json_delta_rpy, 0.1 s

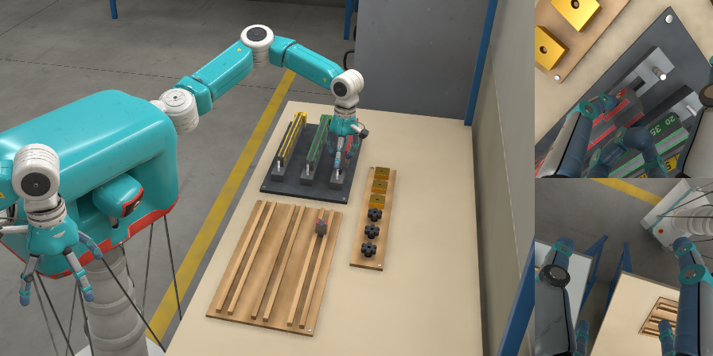R 375 -294 1145, 0 -1 -100, 0 100 -1, 126, tips 0 -73 123, 72 0 123, 0 72 123, -72 0 123. L 351 610 949, 0 -1 -100, 44 -90 1, 72, tips 0 102 102, 19 0 127, 0 17 79, -18 0 127. Base. Camera 1140 -657 1871, -53 63 -56, 77 64 0

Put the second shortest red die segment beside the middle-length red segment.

{}
